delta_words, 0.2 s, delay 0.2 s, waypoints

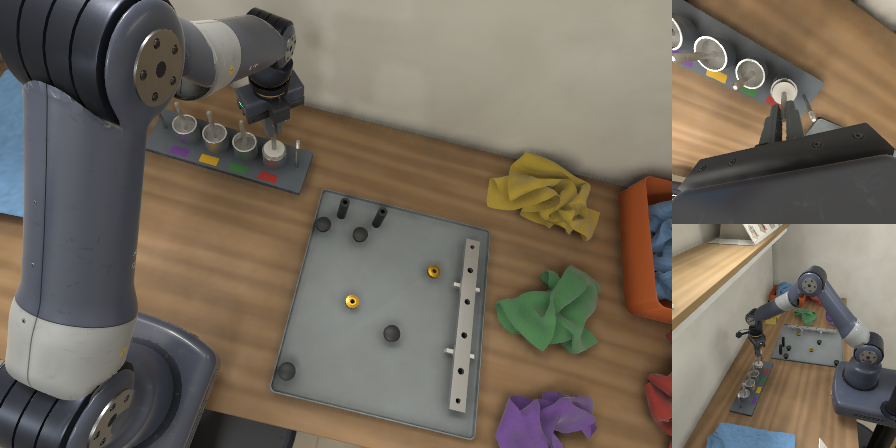R -54 677 476, 0 100 0, 87 0 49, 9. Base. Camera 812, 10 92 38, 99 -11 0

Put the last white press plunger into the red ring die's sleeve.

R down 6 tipaway 0 close 9 B501500501
